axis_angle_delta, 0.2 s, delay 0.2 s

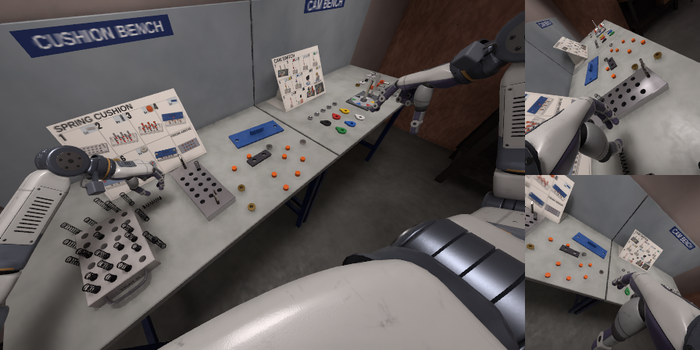R 352 -516 337, 0 0 -100, 100 0 0, 96, tips 15 -12 123, 23 106 124, 6 106 125, -10 41 66, -21 39 60. L 585 156 114, 0 0 -100, -38 92 0, 25, tips 15 -27 124, 24 -67 126, 7 -67 125, -10 -40 66, -21 -39 60. Base. Camera 120 -32 588, 59 -27 -76, -41 -91 0

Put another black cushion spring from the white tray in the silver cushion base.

right position: 0.0 0.0 0.0; rotation: -0.82 0.55 -0.13 0.1; thumb: 0.0 0.0 0.0; index: 0.0 0.0 0.0; middle: 0.0 0.0 0.0; ring: 0.0 0.0 0.0; little: 0.0 0.0 0.0
left position: -6.0 7.8 -0.5; rotation: -0.01 0.06 -1.00 11.7; gripper: 2.5; thumb: 0.0 0.0 0.0; index: 0.0 0.0 0.0; middle: 0.0 0.0 0.0; ring: 0.0 0.0 -0.1; little: 0.0 0.0 0.0
base: 0.0 0.0 0.0
